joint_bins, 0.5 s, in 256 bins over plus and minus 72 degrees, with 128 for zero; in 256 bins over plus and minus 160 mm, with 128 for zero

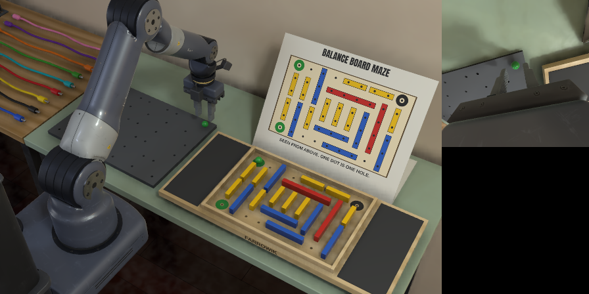R joints -3 52 75 0 54 3, 576 27 59, -1 0 -100, 1 -100 0, 34. Torso joints 525. Base. Camera -458 -754 1130, 60 42 -68, 56 -83 -2

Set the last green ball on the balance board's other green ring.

128 130 128 128 125 128 79 128 128 128 128
